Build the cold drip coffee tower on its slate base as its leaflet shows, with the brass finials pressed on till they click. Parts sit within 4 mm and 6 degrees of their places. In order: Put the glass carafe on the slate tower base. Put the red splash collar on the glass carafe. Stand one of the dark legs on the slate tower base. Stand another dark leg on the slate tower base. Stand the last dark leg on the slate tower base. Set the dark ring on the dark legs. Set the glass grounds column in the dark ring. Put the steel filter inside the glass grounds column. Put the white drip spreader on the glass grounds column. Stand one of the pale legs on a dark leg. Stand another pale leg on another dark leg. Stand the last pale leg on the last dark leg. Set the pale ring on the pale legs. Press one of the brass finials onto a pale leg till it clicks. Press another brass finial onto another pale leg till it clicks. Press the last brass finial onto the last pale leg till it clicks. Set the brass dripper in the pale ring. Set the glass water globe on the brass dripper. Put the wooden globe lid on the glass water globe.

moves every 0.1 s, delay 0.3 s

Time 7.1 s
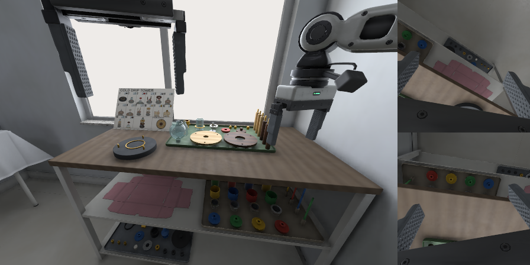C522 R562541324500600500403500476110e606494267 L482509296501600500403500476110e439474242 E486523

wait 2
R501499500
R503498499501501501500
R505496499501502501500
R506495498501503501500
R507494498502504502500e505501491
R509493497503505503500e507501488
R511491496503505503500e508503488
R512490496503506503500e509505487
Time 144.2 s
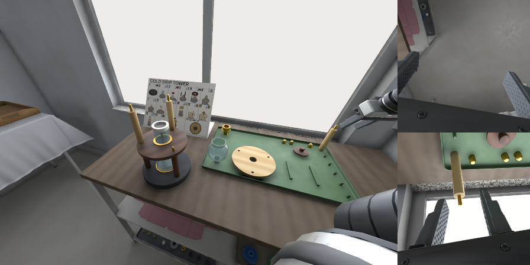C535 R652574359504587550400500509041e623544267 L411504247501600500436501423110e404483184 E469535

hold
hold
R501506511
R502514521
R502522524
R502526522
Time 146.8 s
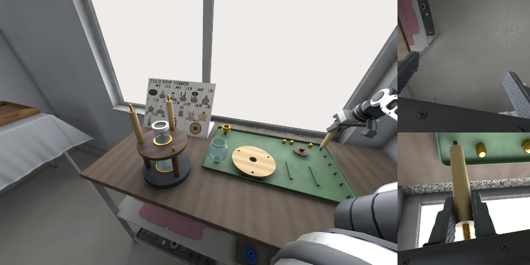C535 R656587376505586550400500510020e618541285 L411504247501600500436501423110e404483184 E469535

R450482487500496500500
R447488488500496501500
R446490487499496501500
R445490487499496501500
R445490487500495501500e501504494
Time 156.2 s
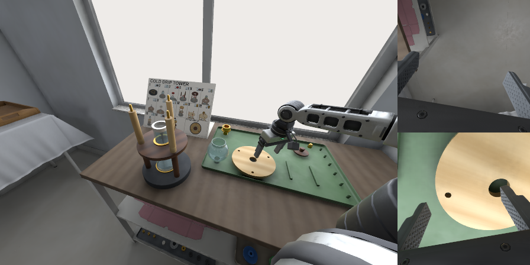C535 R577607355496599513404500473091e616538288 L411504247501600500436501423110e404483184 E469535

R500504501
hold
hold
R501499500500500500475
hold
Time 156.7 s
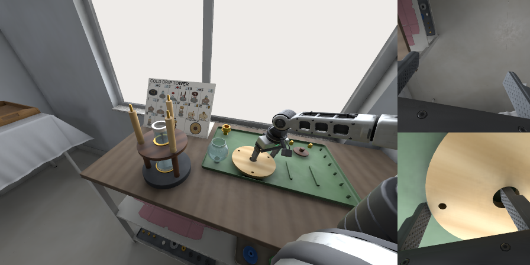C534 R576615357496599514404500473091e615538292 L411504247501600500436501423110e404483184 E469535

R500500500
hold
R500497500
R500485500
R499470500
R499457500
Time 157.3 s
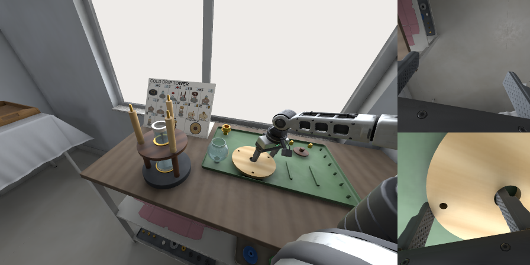C534 R576615357496599513404500473079e615538291 L411504247501600500436501423110e404483184 E469535

R499449500
R499446500
R496446500499499500500
R485450500499494500500
R473455501500489500500
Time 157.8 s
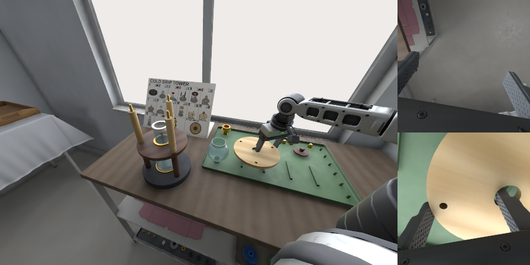C535 R576597357496599514404500473079e617537288 L411504247501600500436501423110e404483184 E469535

R464461501500487500500
R458465501500487500500
R456467500500486500500
R456467500500486501500e476486526
R456467501500486501500e475483525
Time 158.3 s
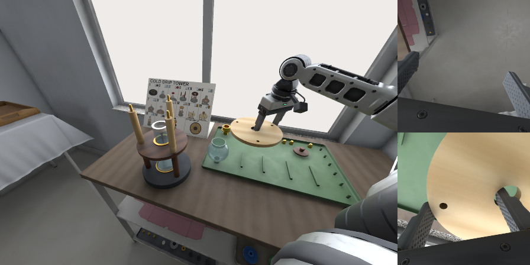C535 R566572357495599513408500460078e612535295 L411504247501600500436501423110e404483184 E469535

R456467501500487500500e471481525
R456468500500487500500
R456468501500486501500
R456468501500486501500
R455470500500486500500
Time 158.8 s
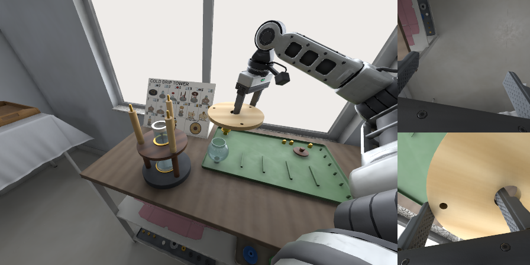C534 R542554358492599511422500438078e599528310 L411504247501600500436501423110e404483184 E469535

R452476500500486500500e460480514
R449482501500487501500e461477509
R448491501500487501500e460481507
R447497500501486500500
R446502500501486500500
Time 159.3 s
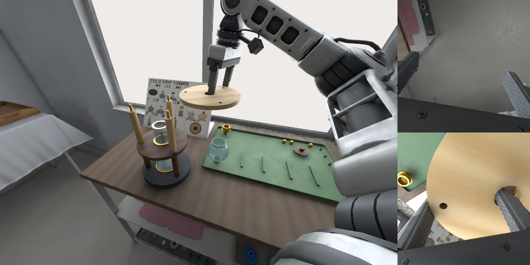C535 R517538358489599508441500419078e578517321 L411504247501600500436501423110e405483184 E469535

R448504501500487501500
R454504501500489501500
R461503500500490501500
R470502500500492501500
R479502500500495500500
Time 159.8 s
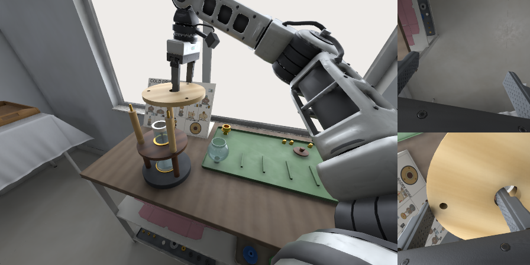C535 R488536358487599505463500407078e554511324 L411504247501600500436501423110e405483184 E469535

R489501500
hold
hold
hold
hold
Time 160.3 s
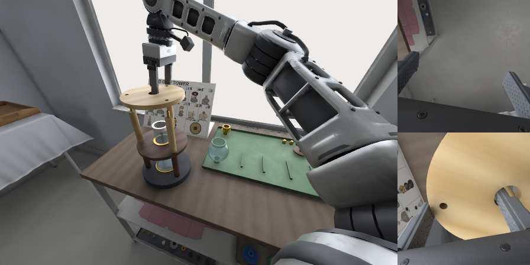C535 R474538358487599503475500403078e539511324 L411504247501600500436501423110e405483184 E469535

R501501500
R501504500
R501505500499501501500
R501505500e502500502
R501505500499501500500e502499500
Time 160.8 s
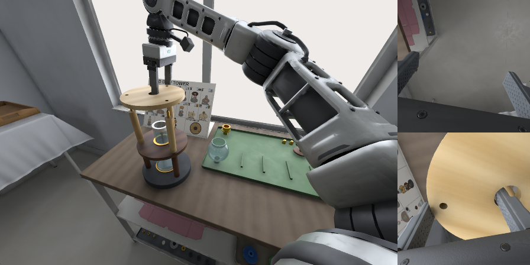C535 R474538359487599504475500403078e539511324 L411504247501600500436501423110e405483184 E469535

R500505500
R500505500
R500505500
R500505500
R500505500
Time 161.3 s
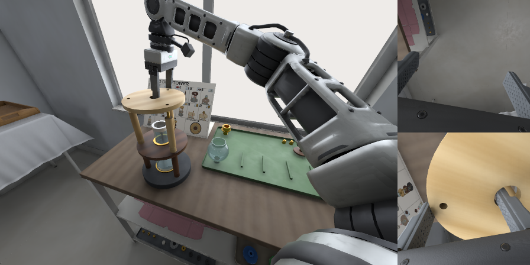C535 R474541359486599503473499404078e541512324 L411504247501600500436501423110e405483184 E469535

R500505500
R500505499
R500505499
R500505500
R500505500
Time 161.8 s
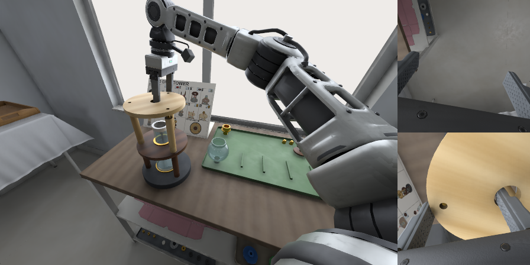C535 R474545359486599503473499404078e542513325 L411504247501600500436501423110e405483184 E469535

R500505500
R500504500
R500503499
R500502499
hold
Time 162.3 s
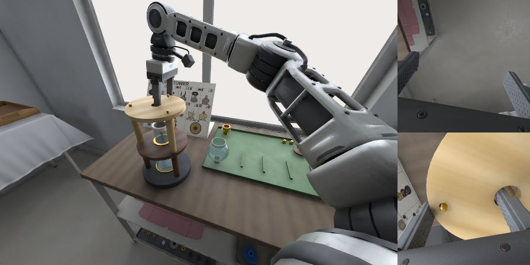C535 R474548359486599503473499404078e543515325 L411504247501600500436501423110e405483184 E469535

hold
R500500500 L500501501
hold
L500500500
hold
R500500500500500500510
hold
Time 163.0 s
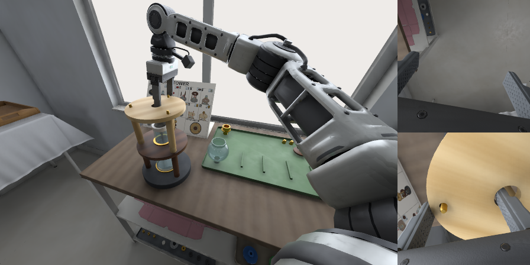C535 R474548359486599503473499404078e543515326 L411504247501600500436501423110e404483184 E469535

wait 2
R500499500
R500494500
R501486500
R510478502500504500500
R521474504500509500500
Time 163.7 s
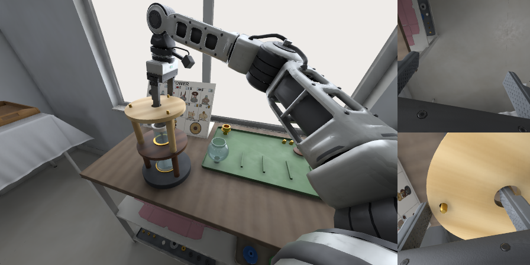C535 R474548359487599503473499404088e543515326 L411504247501600500436501423110e404483184 E469535

R532481507501514500500
R538493508501517500460
R540501509501518500460e536501500
R540503509501518500460e537502497
R540506508501518500482
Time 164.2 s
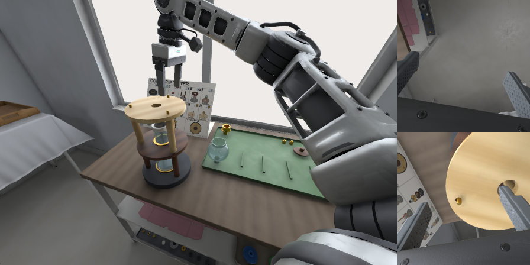C534 R482538360487599505462500408088e548511325 L411504247501600500436501423110e405483184 E469535

R540509508501519500500
R539512508501519500500
R539515508501518499500
R537517508501518499500
R536520508501518500500
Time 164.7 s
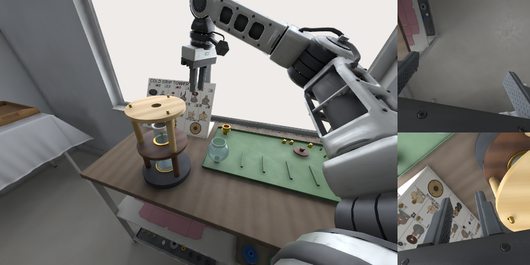C535 R504540365489599512432502427030e567514324 L411504247501600500436501423110e404483184 E469535

R535521507501518500500
R535521507501518500500e525509490
R534522507501518500500
R535522507501519500500
R535522507501519500500
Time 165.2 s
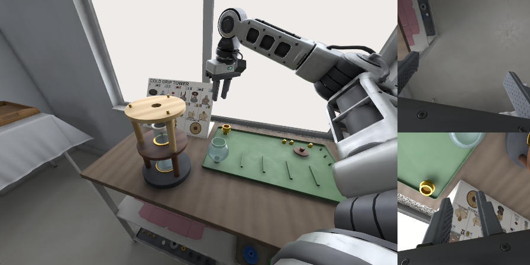C535 R525550369495598517411503454030e582521320 L411504247501600500436501423110e404483184 E469535

R535521507501518500500
R535522506501518500500
R535522506501518500500
R535522507501518500500
R535522507502518499500
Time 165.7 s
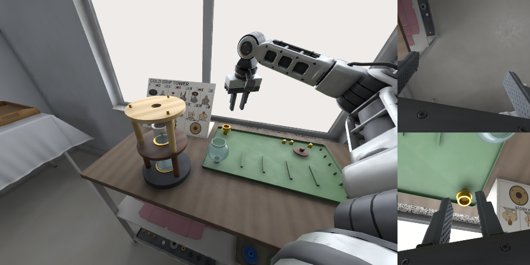C535 R544562373501598520401503488030e594527314 L411504247501600500436501423110e404483184 E469535

R535522506502518499500
R535521506501519500500
R535521507501519500500
R535522507502518500500
R535522506502518500500
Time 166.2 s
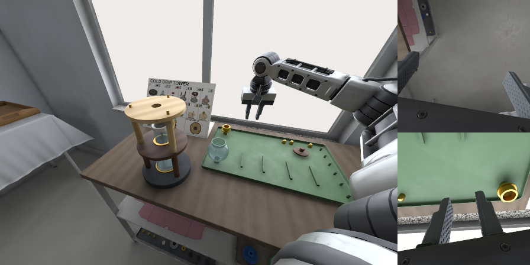C535 R563574376509597521403504522030e602532308 L411504247501600500436501423110e404483184 E469535

R535522505501518500500
R534522506501518500500
R535522506501518500500
R535521506502518500500
R534521506502519500500
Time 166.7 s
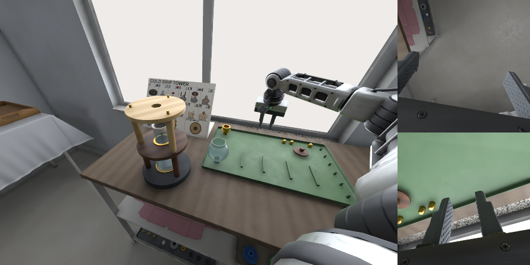C534 R582586380515597519416503554030e605535305 L411504247501600500436501423110e404483184 E469535

R534521506501518500500
R532521506501517500500
R527517504502514500500
R521513503501511500500e495499505 Le500500501
R512507502501507499500
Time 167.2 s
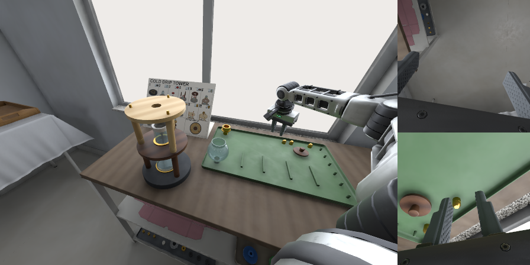C534 R601598383521597514440501580030e605537305 L411504247501600500436501423110e404483184 E469535

hold
R500500500500500500500
hold
hold
R508511505
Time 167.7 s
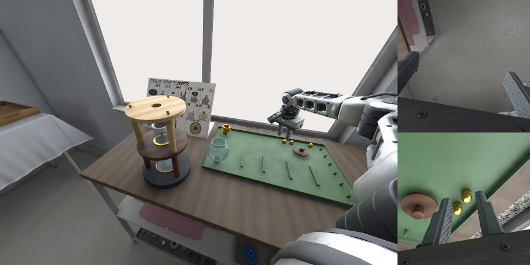C535 R611604384524596512455500589030e603537307 L411504247501600500436501423110e404483184 E469535

R515522509
R515526508
R510522506
R506515503
R503509501
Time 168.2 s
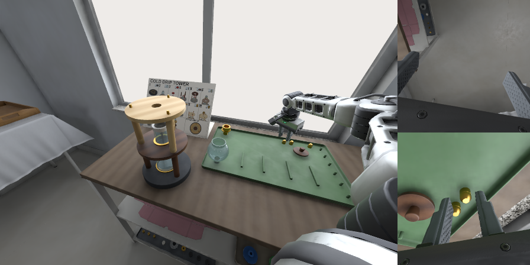C534 R614608386523597512455500589030e600539310 L411504247501600500436501423110e404483184 E469535

R501504500
hold
R500500501
R500500500500500500477
R500500500
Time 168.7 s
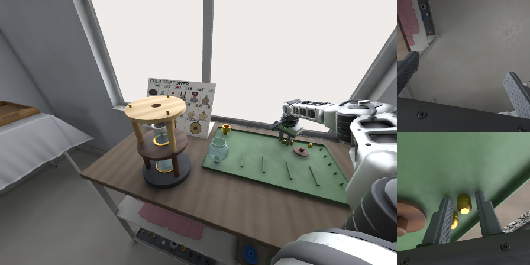C535 R617616388523597512455500589030e597542312 L411504247501600500436501423110e404483184 E469535

hold
hold
R500492500
R500478500
R492467498500498500500
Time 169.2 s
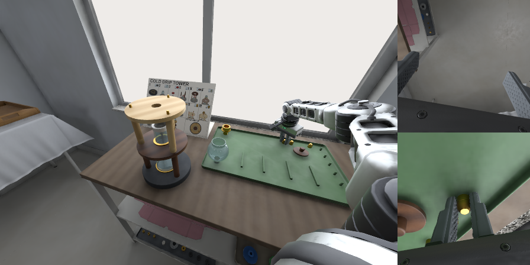C534 R617616388523597512455500589017e597542313 L411504247501600500436501423110e404483184 E469535

R478463494500493500500
R466465490500490500500
R458469489500490500500
R455472488499490500500
R454473488499490500500
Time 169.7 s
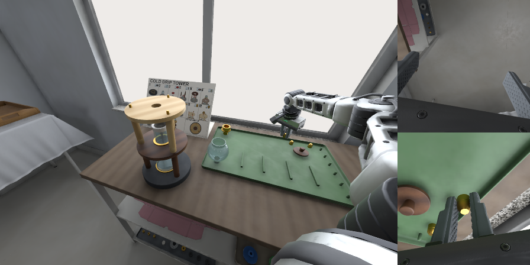C535 R613603387523596513450500587017e602538308 L411504247501600500436501423110e404483184 E469535

R454474487499490500500
R454474487499490500500
R453473488499489500500
R453473488500489501500e492491507
R454474487500490501500e491489508
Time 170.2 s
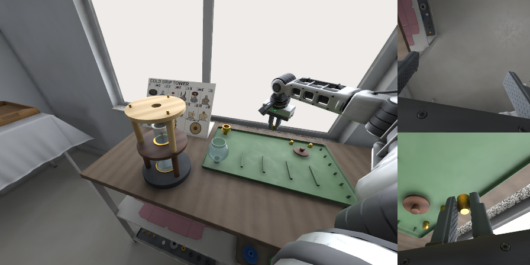C534 R589587380520596518435500576017e606535304 L411504247501600500436501423110e404483184 E469535

R454473487499490500500
R454473488499489500500
R454474488500490500500
R454474488500490500500
R454473488500490500500
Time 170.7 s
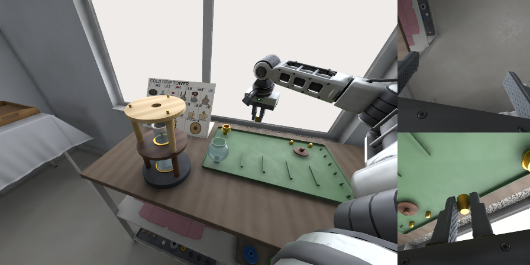C534 R564572374516596521421500561017e601531308 L411504247501600500436501423110e404483184 E469535

R454473488500490500500
R454473487499489501500e474482513
R454473487499489501500e473480511
R455473488500490500500
R455474488500490500500
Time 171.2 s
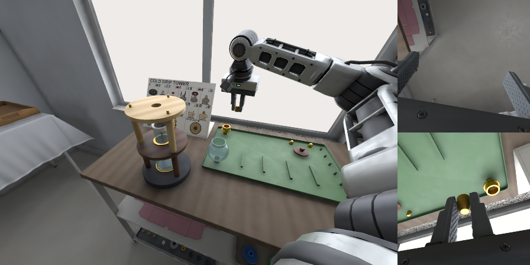C535 R539558367512596524411500545017e590524316 L411504247501600500436501423110e404483184 E469535

R454473488500490500500
R453475487500489500500e465475503
R452478486500489500500e466474499
R451482486501490501500
R449488486500490500500
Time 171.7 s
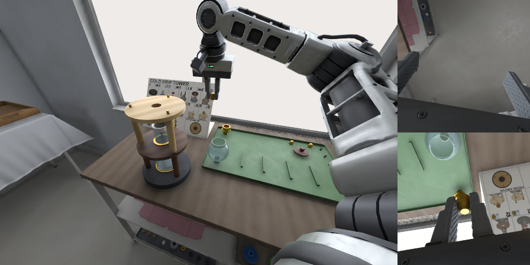C535 R514543360507597525404500527017e573514322 L411504247501600500436501423110e404483184 E469535

R448492486500490500500
R448495486500490501500
R448497486500489501500e458493494
R448499486500489500500
R451501486501491500500
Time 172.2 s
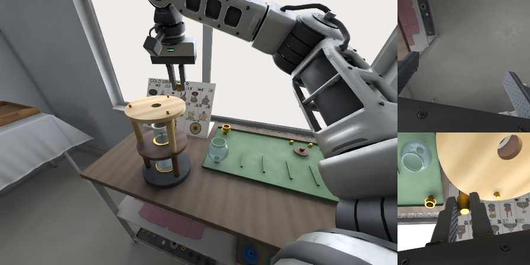C535 R486534353502597526400501507017e551505322 L411504247501600500436501423110e404483184 E469535

R458505488501492501500
R467506491500493501500
R476506494500495500500
R485504496
hold
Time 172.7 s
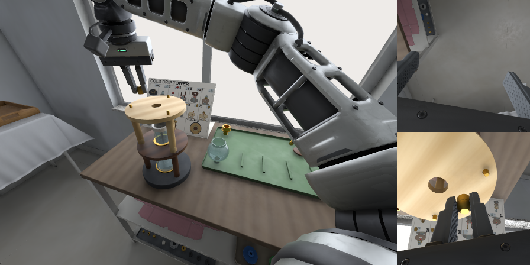C534 R460535345497597526401500489017e529504318 L411504247501600500436501423110e405483184 E469535

R500500500500500501500
hold
R500500500
R500503499
R500509498
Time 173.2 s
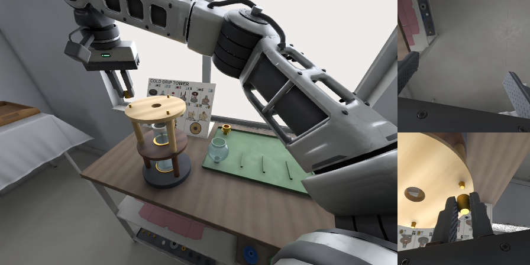C535 R452536343496597526401500484017e522505316 L411504247501600500436501423110e404483184 E469535

R501511499
R501509500
R500507500
R500506500e501499500
R500505500
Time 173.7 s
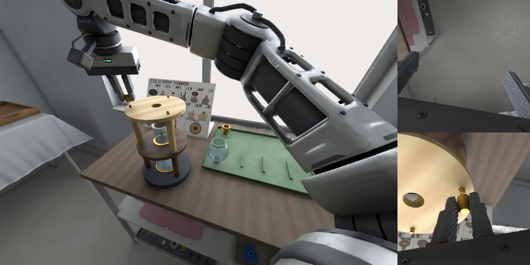C535 R452539343496597526401500484017e523506317 L411504247501600500436501423110e404483184 E469535

R500503499
R500502500
R500501500
hold
hold
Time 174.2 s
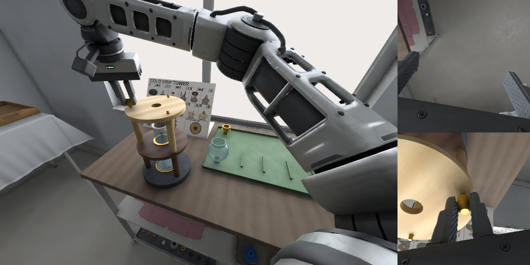C535 R453542343496597526401500484017e524506318 L411504247501600500436501423110e404483184 E469535

hold
R500501500
R500504500
R500505500
R500506500
R500508501
R500510501
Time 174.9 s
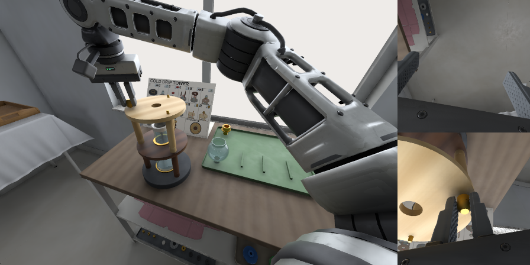C534 R452543343496597526401500484017e524507318 L411504247501600500436501423110e404483184 E469535

R500513501
R500514501
R500501501500500500500
R500501501499500499500
hold
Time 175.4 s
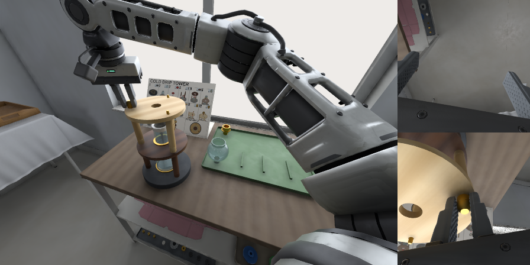C534 R452544343495596527401499485017e525507319 L411504247501600500436501423110e404483184 E469535

R500501500
hold
hold
R500501500500500500517
R500501500499500499500
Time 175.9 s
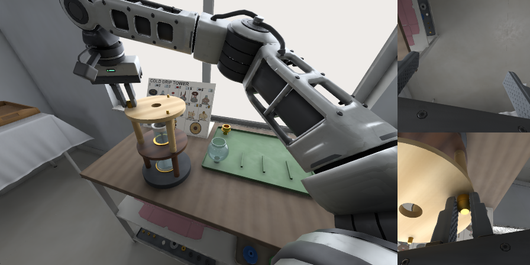C534 R452544343495596527401499484017e525507318 L411504247501600500436501423110e404483184 E469535

hold
hold
hold
R500492500
R500481500
R511475502
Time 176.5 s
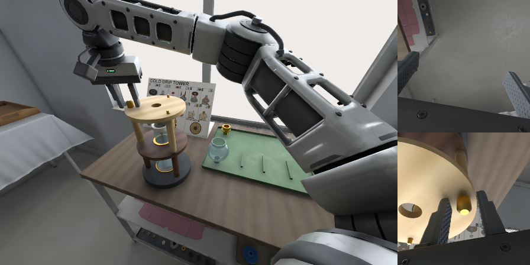C535 R453544343496597526401500484034e524508318 L411504247501600500436501423110e404483184 E469535

R527476506500502500500
R542485510500504500500
R550497511500504500504e547498512
R552504511500503500500e550503511
R553507511500504500500e550507508
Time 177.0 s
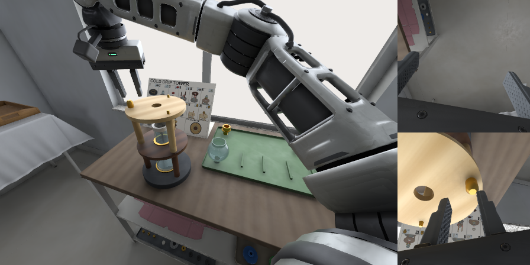C534 R458535344496597526401500486034e528504318 L411504247501600500436501423110e405483184 E469535

R553508511499504500500e547509505
R553508511499504499500e547510501
R552510511500504499500e545512499
R551513511500504499500e544514496
R550518511499504500500
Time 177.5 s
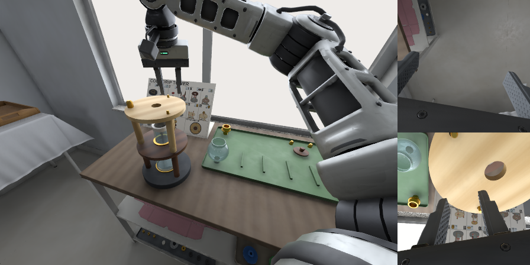C535 R486536350498597526400499493038e555506323 L411504247501600500436501423110e404483184 E469535

R549521510499504500500
R548523510500504499500
R547525510500504499500
R547526510500504500500
R547525510500504500500
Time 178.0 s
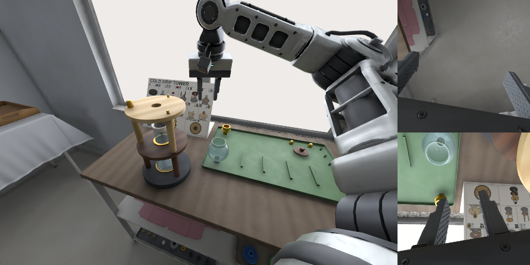C535 R514544356500597526400499500038e579515320 L411504247501600500436501423110e404483184 E469535

R547525510500504499500
R546525510500504499500
R546525510500504500500
R547525510500504500500
R547526510500504500500
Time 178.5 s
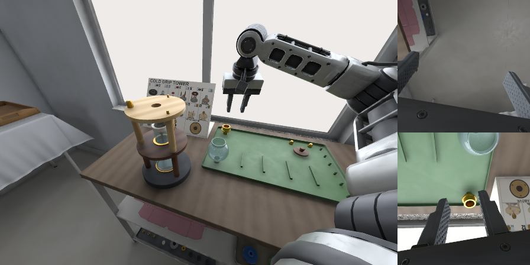C534 R540558361502597526400500507038e598526311 L411504247501600500436501423110e404483184 E469535

R547526510500504500500
R547525510500504500500
R547525510500504499500
R546525510500504499500
R546525510500504500500
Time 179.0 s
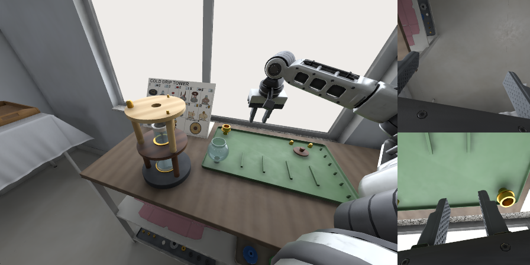C535 R565572366504597525401500515038e610534299 L411504247501600500436501423110e404483184 E469535

R547525510500504500500
R547526510500503500500
R547525510500503500500
R546525509500504500500
R543524509500504499500
